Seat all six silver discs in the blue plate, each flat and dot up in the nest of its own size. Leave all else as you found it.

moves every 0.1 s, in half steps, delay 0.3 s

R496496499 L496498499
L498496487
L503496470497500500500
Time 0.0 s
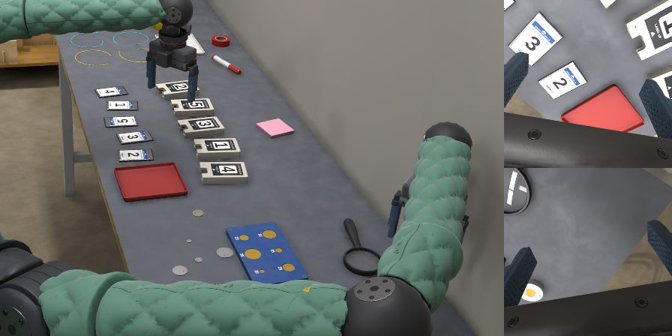C531 R597709541500600500586500448110e550653422 L466707679500600500586500448110e341670665

L508496443496500502500
L511498419494500503500
R499496499 L515498397494500503500e532498497
L515498387494500503500e534494495
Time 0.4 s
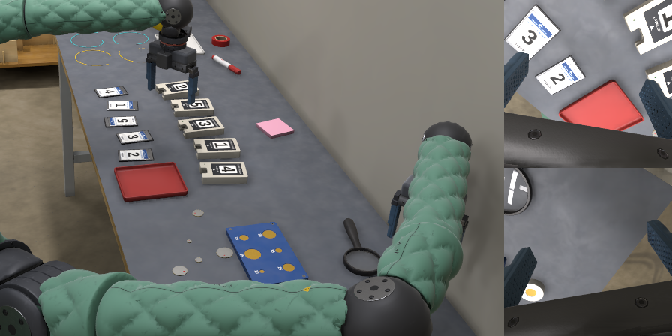C531 R597709541500600500586500448110e550653422 L467707671499600498586500449110e342670665

L515498385494500503500e538492494
L515498385494500503500
L517500383494500503500
L518500382493500502500
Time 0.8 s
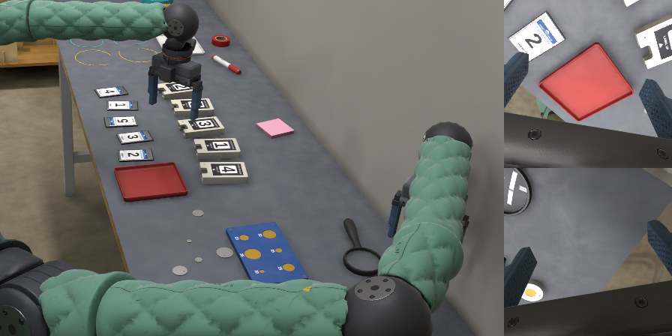C531 R597709541500600500586500448110e550653423 L470707648496600495586500449110e346668664

L518502382493500502500
L517502386494500503500e556496489
L517504383494500503500e560496487
L515504385493500502500e562496486
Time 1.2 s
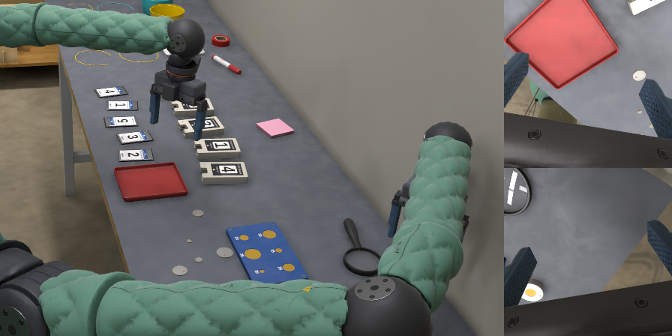C531 R597709541500600500586500448110e550653423 L474708627495600492586500449110e354667663

L515506385493500502500
L517506386494500503500
L517508383494500503500
L517512383493500502500
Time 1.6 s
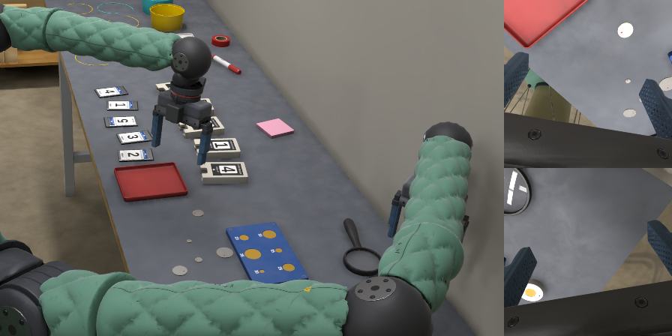C531 R597709541500600500586500448110e550653423 L477709604493599488586500449110e365664659

L515514385493500502500e575504473
L515518385493500502500e578506471
L517522386494500503500e580508468
L517530389494500503500e579516469
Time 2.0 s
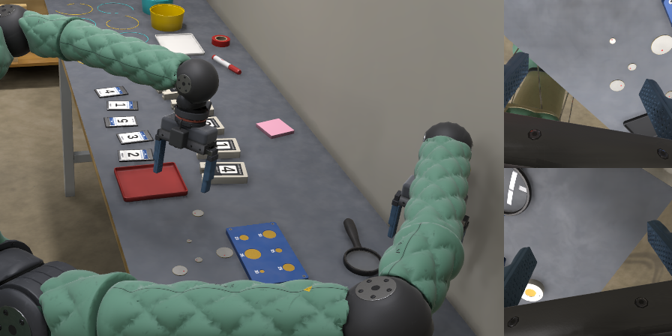C531 R597709541500600500586500448110e550653423 L481713577490598484586500449110e378664655

L513536402494500503500
L510544417493500502500
L506544446494500500500
L502534474496500502500
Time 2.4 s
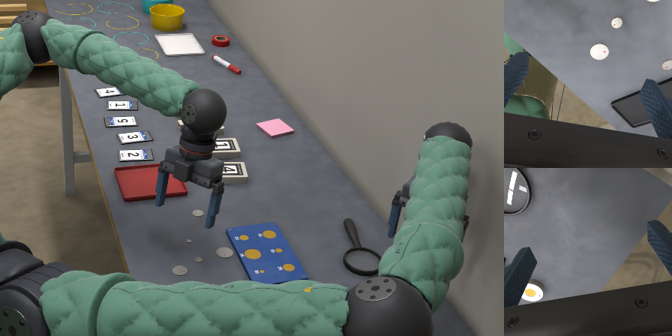C531 R597709541500600500586500448110e550653423 L484720555488597481586501449110e393665648

L498520490
R496496499
hold
hold
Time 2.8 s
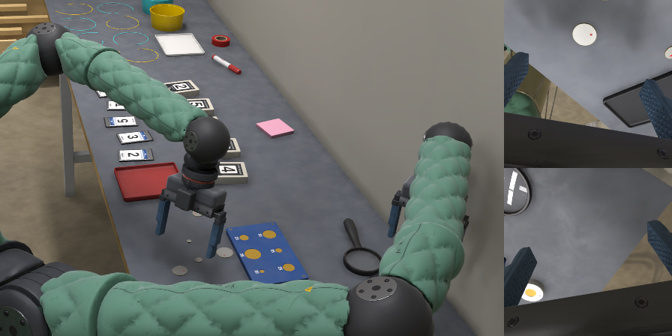C531 R597709541500600500586500448110e550653423 L485727550486597478586500449110e399670646

hold
hold
hold
L494494500
hold
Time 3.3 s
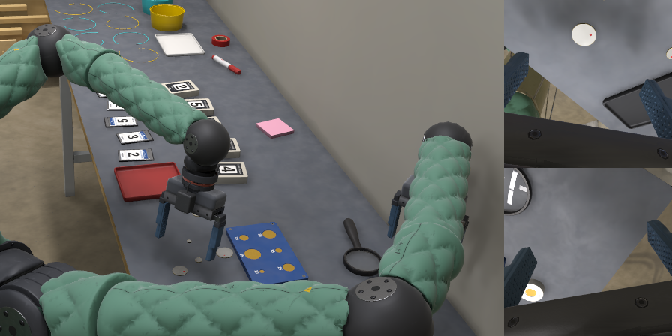C531 R597709541500600500586500448110e550653423 L485727550487597478586500449110e399670646

hold
R497496497
hold
L497500500499500499460
L490512499499500499460
L484528499500500500460
L483550498500502500460
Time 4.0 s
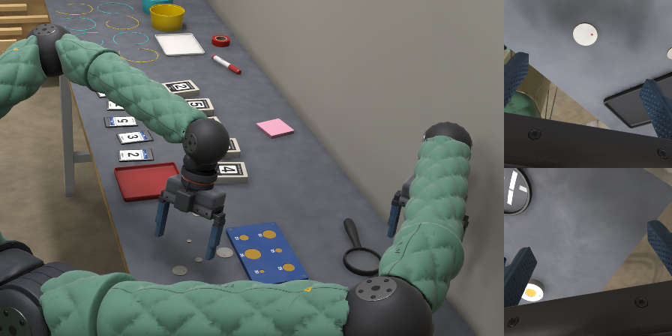C531 R597709541500600500586500448110e550653423 L485726550487597478586500449110e398670647

L487564499500500500460e506536505
L493554499500500500474
L496534499
L499512499
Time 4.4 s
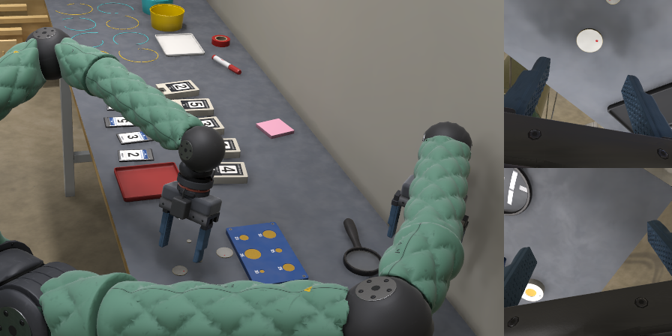C531 R597709541500600500586500448110e550653423 L482734550487597478585500448054e398675648

hold
L497498500
hold
hold
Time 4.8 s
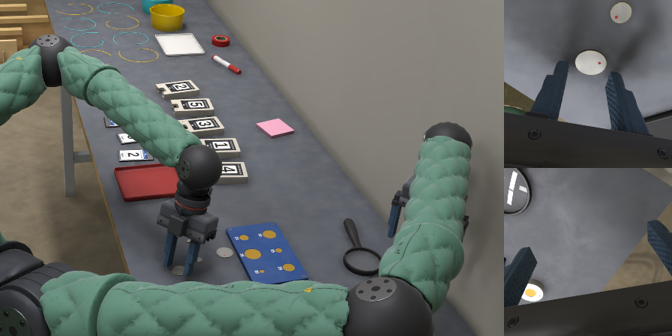C531 R597709541500600500586500448110e550653423 L482741550487597478586500448038e398677649

hold
L499504499
L499508499
L499508499
hold
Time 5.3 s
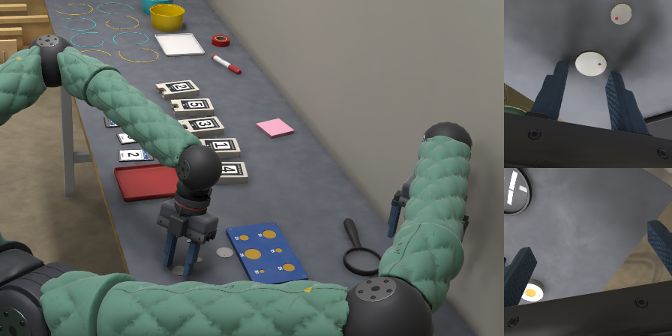C531 R597709541500600500586500448110e550653423 L482742550487597478586500448038e398677649

L496500499
L496500499500500500488
hold
hold
hold
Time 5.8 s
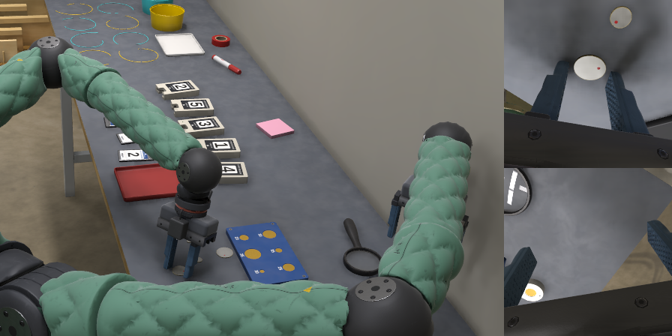C531 R597709541500600500586500448110e550653423 L482742550487597478586500448037e398678649

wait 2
L503484503501500499500
L510468509503502497500
L535460527507504495500
L557466544510506492500
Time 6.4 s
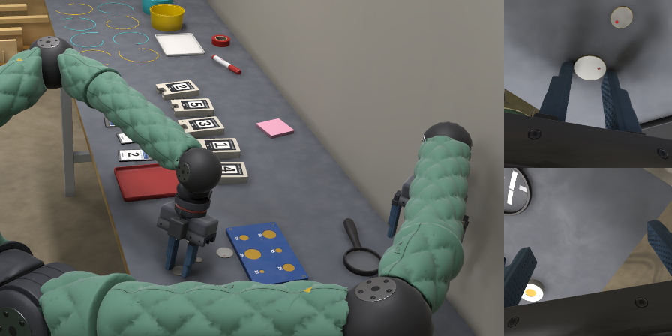C531 R597709541500600500586500448110e550653423 L483742550487597478586500448029e398678649

L577474558510506492500e529488480
L586482566511506491500e534492477
L590488570512506492500e540496474
L587492568512506492500e540502474
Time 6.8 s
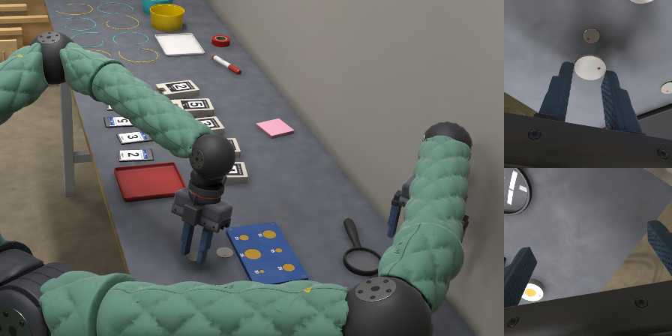C531 R597709541500600500586500448110e550653423 L496735560490598484583499445029e401674646

L587494568511506491500e540504474
L589498569511506491500e544510472
L581504562511506491500e545510471
L565508550512506492500
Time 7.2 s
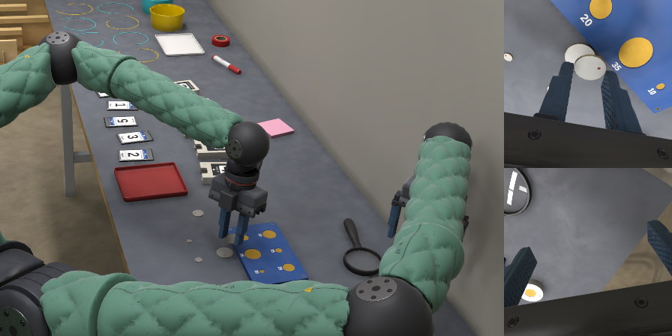C531 R597709541500600500586500448110e550653423 L515734574495600492581499441029e407672642

L544512535510504492500
L524514519508504494500
L506510505
hold
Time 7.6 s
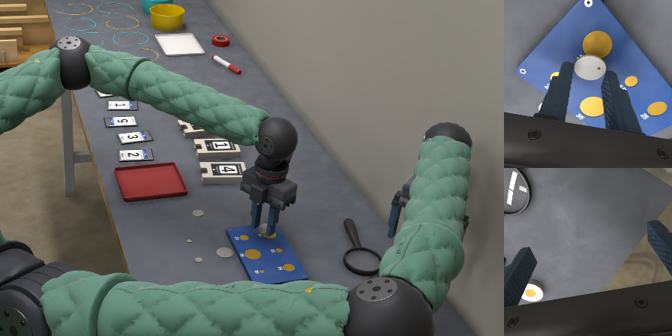C531 R597709541500600500586500448110e550653423 L527736583499600498579500438029e413673637

hold
hold
hold
hold
hold
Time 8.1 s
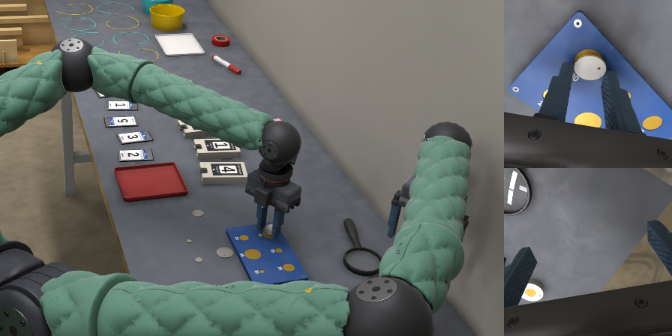C531 R597709541500600500586500448110e550653423 L528737583500600500578500438029e413673637

L497496497
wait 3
L497506500
L496514502
L496512499
L496502496
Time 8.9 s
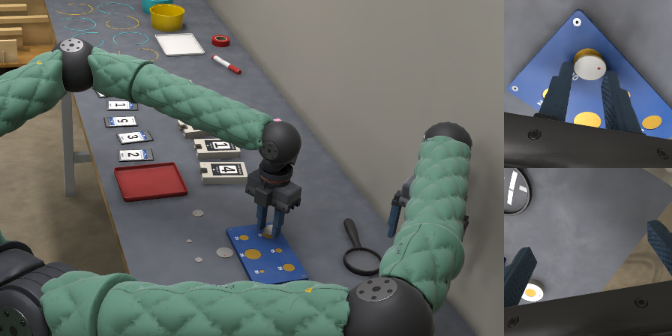C531 R597709541500600500586500448110e550653423 L528738583500600500578500438029e413673637

L494498495
L496500496
hold
L497498497
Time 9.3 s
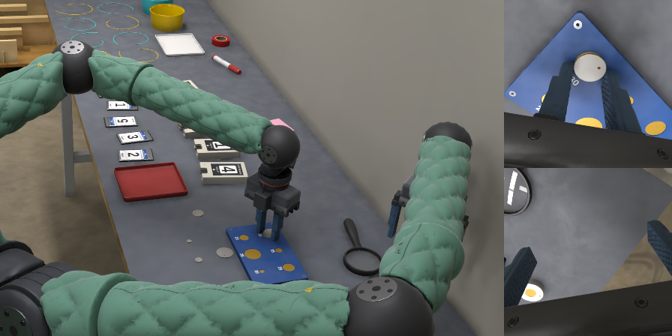C531 R597709541500600500586500448110e550653423 L528740583500600500578500438029e413674637

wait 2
L497498497499500499510
L497498497499500499509
hold
L497498497500500500500
hold
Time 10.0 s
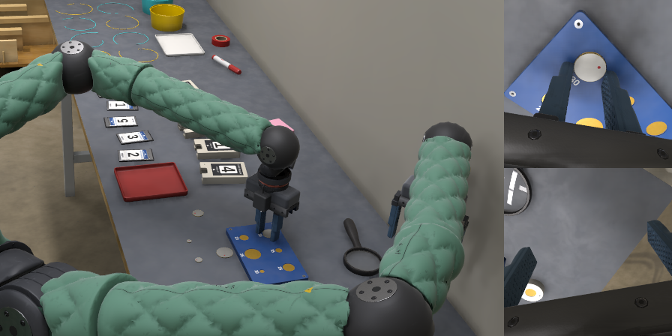C531 R597709541500600500586500448110e550653423 L528740583500600500578499438039e413675638

hold
hold
L493484496497500500500
L484470491494502503500
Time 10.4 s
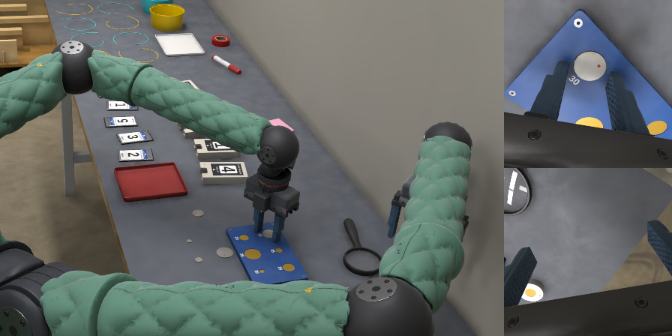C531 R597709541500600500586500448110e550653423 L528740583500600500578500438038e413675637

L463464478490506508500e499498501
L443472462488508511505e490502508
L424482450486510512500e485510514
L418492448485510514500e485522516
L424502450485510514500e488528516
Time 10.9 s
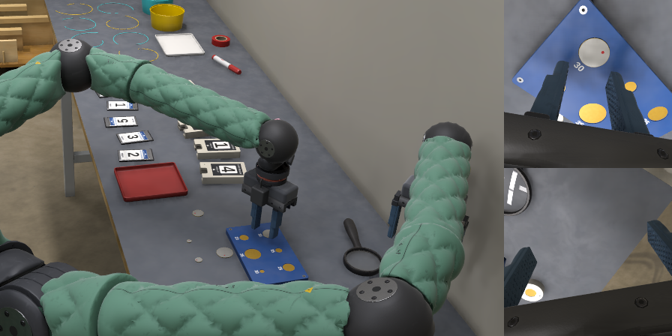C531 R597709541500600500586500448110e550653423 L521735579496600494576500435038e410673639

L437510459485508514500e494534513
L458516472488508511500
L478516486490506508500
L491510495495502506500
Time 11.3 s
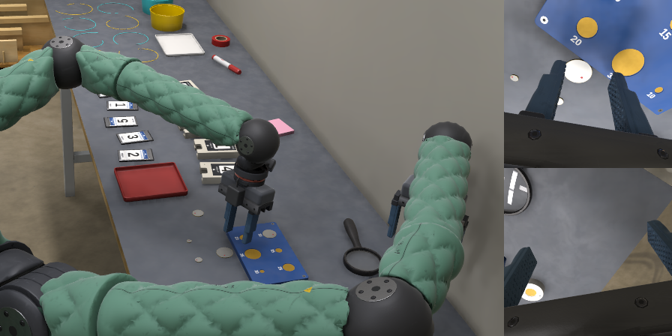C531 R597709541500600500586500448110e550653423 L506735569486598485571500430043e406676643

hold
hold
hold
L497508500
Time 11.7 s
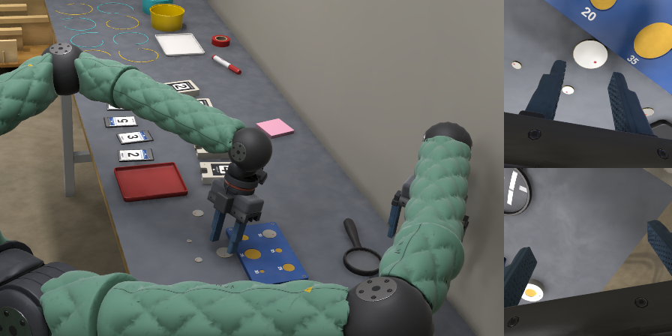C531 R597709541500600500586500448110e550653423 L504738568482597482570500428043e406679644

L497518500
L497522500500502500500
L497516497
L497510497
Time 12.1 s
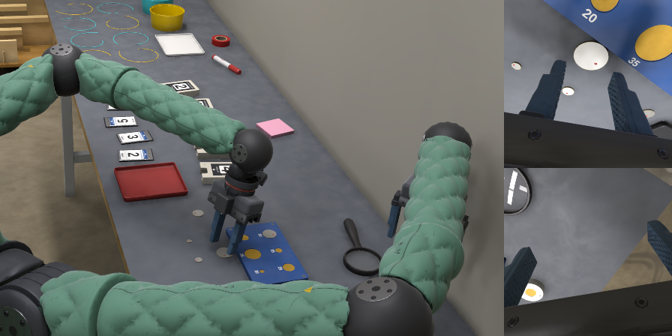C531 R597709541500600500586500448110e550653423 L504740568481597482570500428043e406681644

hold
L497500500
L497500500500500500488
hold
